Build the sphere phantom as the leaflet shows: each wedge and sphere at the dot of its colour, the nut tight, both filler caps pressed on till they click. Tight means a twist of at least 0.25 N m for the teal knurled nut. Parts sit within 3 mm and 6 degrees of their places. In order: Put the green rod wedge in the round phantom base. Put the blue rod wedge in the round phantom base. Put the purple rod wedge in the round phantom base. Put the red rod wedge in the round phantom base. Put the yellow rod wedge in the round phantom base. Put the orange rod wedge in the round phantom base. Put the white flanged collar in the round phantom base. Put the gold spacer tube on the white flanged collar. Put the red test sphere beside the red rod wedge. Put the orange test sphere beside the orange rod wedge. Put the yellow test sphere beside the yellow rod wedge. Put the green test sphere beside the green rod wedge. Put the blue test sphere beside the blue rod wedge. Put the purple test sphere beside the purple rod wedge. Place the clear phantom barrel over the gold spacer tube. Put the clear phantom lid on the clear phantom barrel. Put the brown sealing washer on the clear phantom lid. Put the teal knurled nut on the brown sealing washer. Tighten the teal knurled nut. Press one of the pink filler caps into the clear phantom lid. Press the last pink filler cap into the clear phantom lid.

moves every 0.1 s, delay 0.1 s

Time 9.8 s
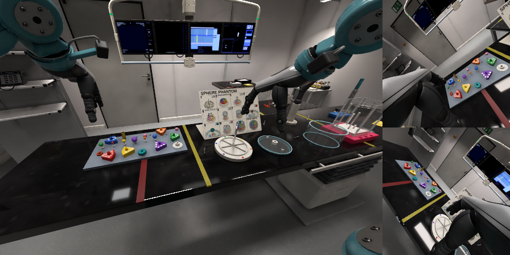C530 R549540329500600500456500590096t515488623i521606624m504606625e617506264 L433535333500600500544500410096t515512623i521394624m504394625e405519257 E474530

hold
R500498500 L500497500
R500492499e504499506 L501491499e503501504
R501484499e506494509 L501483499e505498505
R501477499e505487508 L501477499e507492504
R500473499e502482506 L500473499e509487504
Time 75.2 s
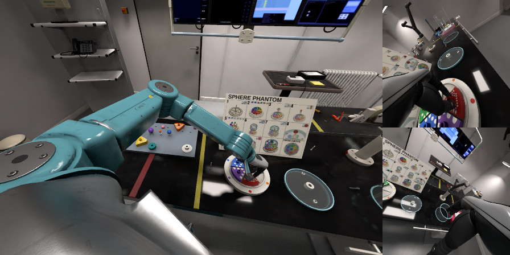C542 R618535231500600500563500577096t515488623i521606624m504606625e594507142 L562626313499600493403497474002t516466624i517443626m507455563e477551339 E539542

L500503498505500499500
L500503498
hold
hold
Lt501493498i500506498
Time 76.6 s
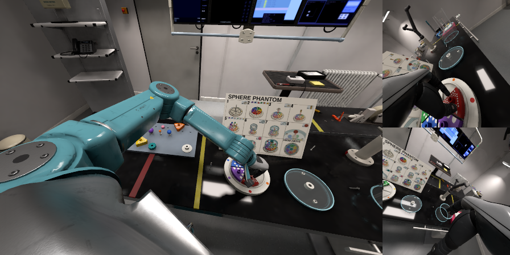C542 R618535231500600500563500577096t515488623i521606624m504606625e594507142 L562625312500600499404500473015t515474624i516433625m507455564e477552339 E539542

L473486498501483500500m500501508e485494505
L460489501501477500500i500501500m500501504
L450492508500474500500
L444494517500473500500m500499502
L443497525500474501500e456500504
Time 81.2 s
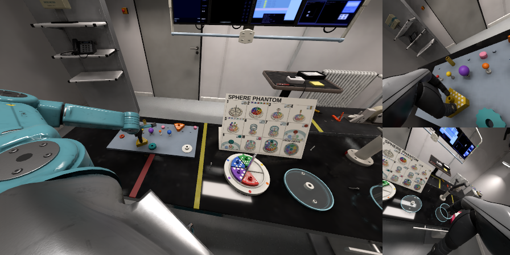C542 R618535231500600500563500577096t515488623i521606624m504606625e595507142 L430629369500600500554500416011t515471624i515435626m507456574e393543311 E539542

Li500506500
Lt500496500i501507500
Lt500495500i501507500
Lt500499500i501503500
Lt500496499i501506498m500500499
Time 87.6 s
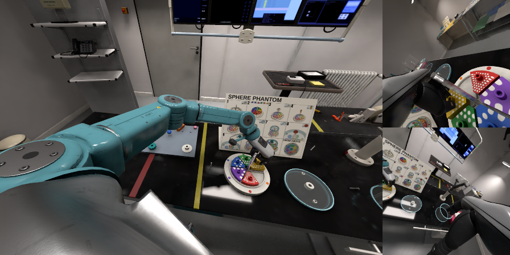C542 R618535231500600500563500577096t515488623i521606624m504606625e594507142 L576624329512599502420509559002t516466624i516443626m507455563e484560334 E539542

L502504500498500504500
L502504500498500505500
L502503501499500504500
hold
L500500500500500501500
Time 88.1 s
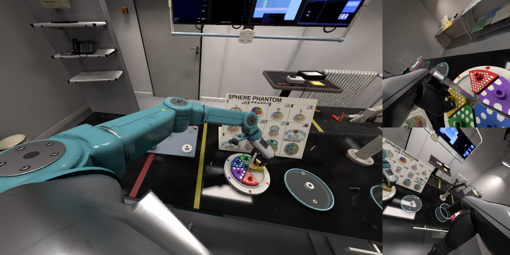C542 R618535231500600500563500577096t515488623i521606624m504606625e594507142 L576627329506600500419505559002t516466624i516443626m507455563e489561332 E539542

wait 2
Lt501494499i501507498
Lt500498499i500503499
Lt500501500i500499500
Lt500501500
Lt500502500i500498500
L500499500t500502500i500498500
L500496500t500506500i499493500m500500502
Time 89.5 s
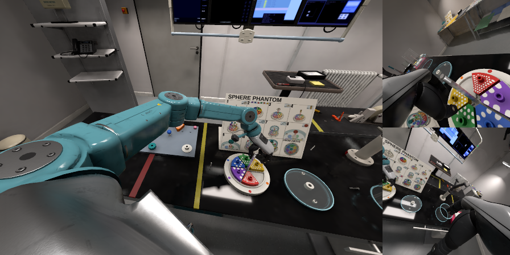C542 R618535231500600500563500577096t515488623i521606624m504606625e594507142 L573621331504600500414504551017t515476625i515431626m506456570e485558335 E539542

L470487522499470501500m500500502
L468489523499468500500m500500502
L466491523499467500500
L466494522499467500500
L466498522499466501500
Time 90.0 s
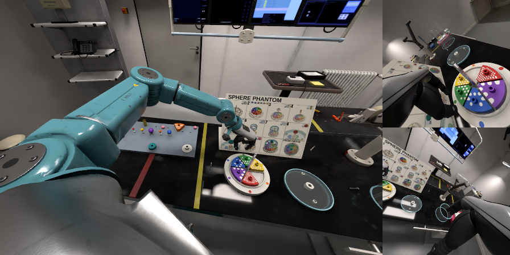C542 R618535231500600500563500577096t515488623i521606624m504606625e595507142 L557615343503600502400503498016t516475625i515431626m506457574e466542342 E539542

L467500523499466501500
L467502525500466500500
L466504525500466500500e476507500
L466505524500466500500e481506499
L466505524500466500500e484504499
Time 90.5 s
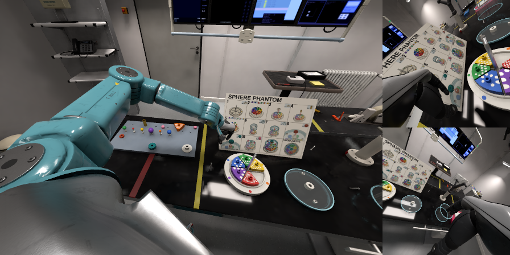C542 R618535231500600500563500577096t515488623i521606624m504606625e595506142 L539615355501600502419502441016t516475625i515431626m506457574e451541343 E539542

L466504524499466500500e486505498
L466504523499467501500e490505499
L467502524500467501500e493503499
L466503523500467501500e494504499
L466501524500467500500e496501499
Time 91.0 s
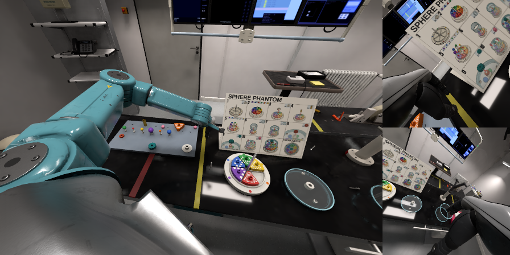C542 R618535231500600500563500577096t515488623i521606624m504606625e594507142 L521617368500600502468501405016t516475625i515431626m506457574e444544342 E539542

L466501524500467500500
L466500524500466500500
L466500523499466501500
L466501523499467501500
L467501523500467500500e505500501
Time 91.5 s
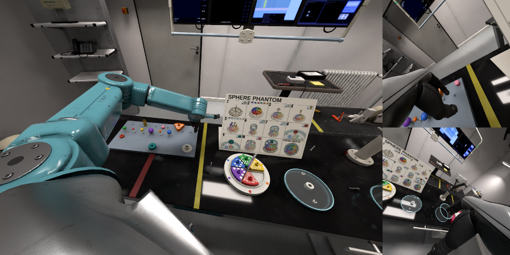C542 R618535231500600500563500577096t515488623i521606624m504606625e595507142 L503618380499600500528500404016t516475625i515431626m506457574e442546342 E539542

L467501524500467500500
L467500524500468500500
L469501521500471500500
L473501518500474500500
L479501515500479500500
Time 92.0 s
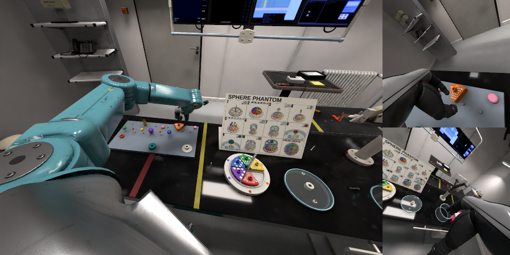C542 R618535231500600500563500577096t515488623i521606624m504606625e594507142 L486618392500600499575499434016t516475625i515431626m506457574e444547342 E539542

L483501512501484501500
L488501508501489501500
L493501505500493500500
L497500502500496500500
hold
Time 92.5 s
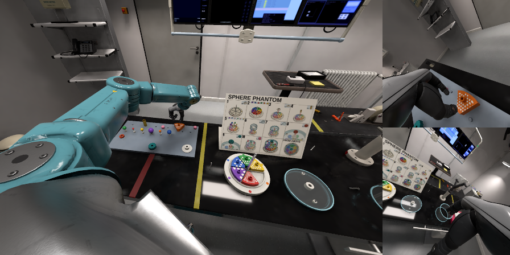C542 R618535231500600500563500577096t515488623i521606624m504606625e594507142 L479619397500600499589499454016t516475625i515431626m506457574e447549342 E539542

hold
hold
hold
L501504504
L503509507500501500500
L504514508
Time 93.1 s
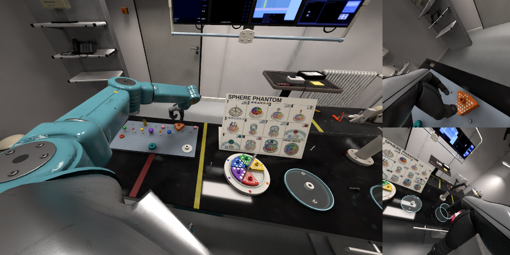C542 R618535231500600500563500577096t515488623i521606624m504606625e595507142 L479620398500600500589500454016t516475625i515431626m506457574e448549342 E539542

L504518508
L503517506
L502514503
L501509501
L500506500
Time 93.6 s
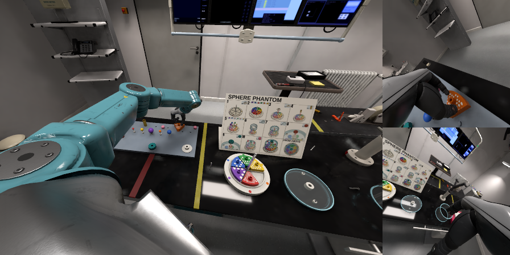C542 R618535231500600500563500577096t515488623i521606624m504606625e594507142 L481628401500600499589500454016t516475625i515431626m506457574e454554342 E539542

L500503500
hold
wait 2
Lt499495500i500506500
hold
Lt500495500i500506500
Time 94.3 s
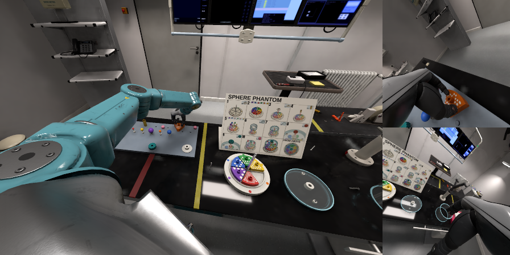C542 R618535231500600500563500577096t515488623i521606624m504606625e594507142 L481629401500600500589500454015t515474625i515432626m506457574e454555342 E539542

Lt500495500i500506500
Lt500496500i500506500
Lt500495500i501506500
Lt500495500i501507500
Lt500499499i500503499
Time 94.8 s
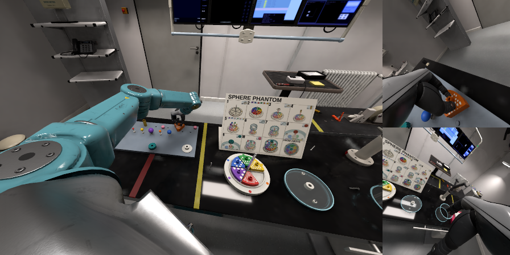C542 R618535231500600500563500577096t515488623i521606624m504606625e594507142 L481629401500600500589500454003t515467625i516441626m506457574e454555342 E539542

Lt500495498i501506497m500500499
Lt501491497i502509496m500500497
Li501508497
Lm500500497
Lm500500497
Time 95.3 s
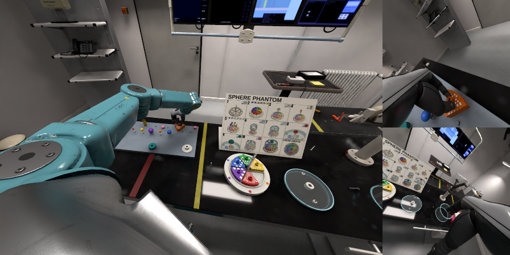C542 R618535231500600500563500577096t515488623i521606624m504606625e594507142 L481629401500600500589500454001t515466624i516443625m506457572e454555342 E539542

Lm500500497
hold
Lm500500497
L500496500e500494501
L500491500
L500486500m500500497
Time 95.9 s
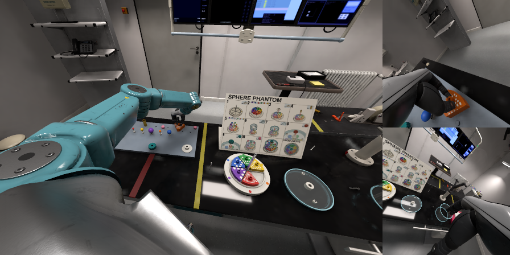C542 R618535231500600500563500577096t515488623i521606624m504606625e594507142 L481628401500600500589500453002t515466624i516443625m506456567e455554342 E539542

L502484497500502500500
L511484486501508500500
L520485473501515500500m500499498
L529488461500521500500
L534491455500524500500e488491499
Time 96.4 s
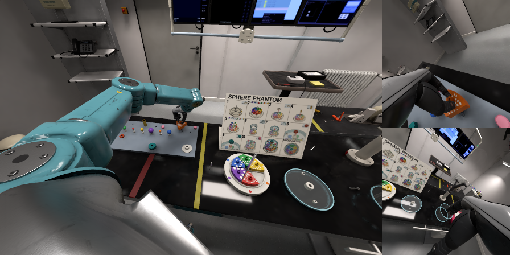C542 R618535231500600500563500577096t515488623i521606624m504606625e594507142 L485621395500600501583501444002t515466624i516443625m506456564e449549342 E539542

L537493452500526499500e495492500
L538493452500527499500e502493501
L539493451500527500500
L539492452500527500500
L539492452500527499500
